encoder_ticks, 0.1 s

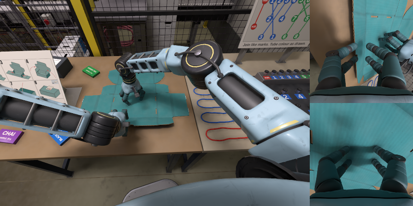R joints 90 0 -123 50 -67 65 124, 561 -31 17, 0 0 -100, -19 98 0, 50, tips 19 -33 131, 19 33 131, -19 34 131, -19 -33 131. L joints 114 19 -130 130 -129 57 112, 402 39 79, 50 -13 -86, 83 -21 51, 18, tips 19 18 131, 19 -16 131, -19 -16 131, -19 18 131. Torso joints 678. Base. Camera 119 -20 569, 56 -16 -81, -28 -96 0
3077,2046,646,2617,1288,2793,3456,50,19,-33,131,19,33,131,-19,34,131,-19,-33,131,3344,2263,565,3529,575,2699,3320,18,19,18,131,19,-16,131,-19,-16,131,-19,18,131,678,0,0,2048

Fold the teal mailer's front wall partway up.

3062,2039,640,2606,1284,2783,3456,56,19,-34,132,19,38,132,-19,35,131,-19,-33,131,3279,2230,532,3521,463,2731,3402,20,19,18,131,19,-18,131,-19,-18,131,-19,18,131,677,0,0,2048
